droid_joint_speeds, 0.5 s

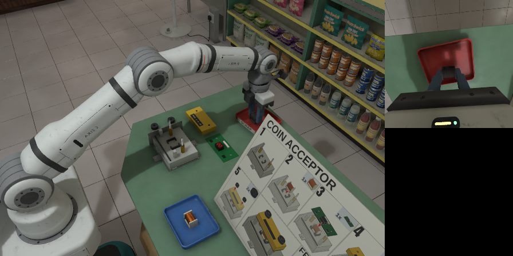R joints -1 58 53 0 69 3, 779 17 37, 0 0 -100, -2 -100 0, 33. Torso joints 422. Base. Camera 195 -640 807, 33 64 -69, 87 -49 -4

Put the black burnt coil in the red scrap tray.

[0.00, 0.02, 0.00, 0.00, -0.03, 0.00, 0.75, 0.000, 0.000, 0.000, 0.000]
